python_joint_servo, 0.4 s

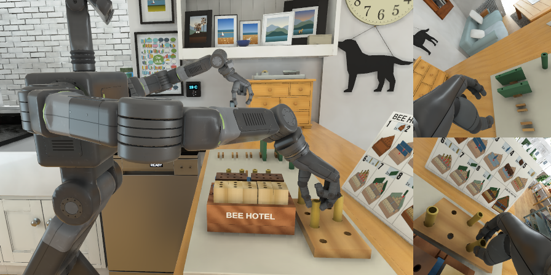R joints 88 36 -95 82 -121 60 -124, 615 -174 95, 0 1 -100, 100 0 0, 11, tips 16 32 124, 21 58 126, 4 58 125, -10 40 66, -21 39 60. L joints 113 79 -94 96 75 -78 36, 470 498 265, 1 0 -100, -94 -34 0, 44, tips 15 -17 125, 24 -76 126, 6 -76 125, -10 -40 67, -21 -39 60. Torso joints 373. Base. Camera 408 -805 404, -8 97 -23, 100 7 -2
right.servo_j([1.544, 0.622, -1.656, 1.437, -2.105, 1.049, -2.156])
right.gripper.move(0.011)
right.move_thumb(0.016, 0.032, 0.124)
right.move_index(0.021, 0.058, 0.126)
right.move_middle(0.004, 0.058, 0.125)
right.move_ring(-0.010, 0.040, 0.066)
right.move_little(-0.021, 0.039, 0.060)
left.servo_j([1.980, 1.386, -1.637, 1.672, 1.301, -1.361, 0.623])
left.gripper.move(0.044)
left.move_thumb(0.015, -0.017, 0.125)
left.move_index(0.024, -0.076, 0.126)
left.move_middle(0.006, -0.076, 0.125)
left.move_ring(-0.010, -0.040, 0.067)
left.move_little(-0.021, -0.039, 0.060)
torso.move(0.373)
base.move(0.000, 0.000, 0.000)

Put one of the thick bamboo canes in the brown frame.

right.servo_j([1.604, 0.625, -1.646, 1.447, -2.050, 1.095, -2.182])
right.gripper.move(0.000)
right.move_thumb(0.014, 0.035, 0.124)
right.move_index(0.021, 0.058, 0.125)
right.move_ring(-0.009, 0.040, 0.066)
right.move_little(-0.022, 0.039, 0.060)
left.servo_j([1.974, 1.390, -1.641, 1.676, 1.299, -1.353, 0.626])
left.move_index(0.023, -0.076, 0.126)
left.move_middle(0.006, -0.077, 0.126)
left.move_little(-0.022, -0.039, 0.060)
torso.move(0.376)
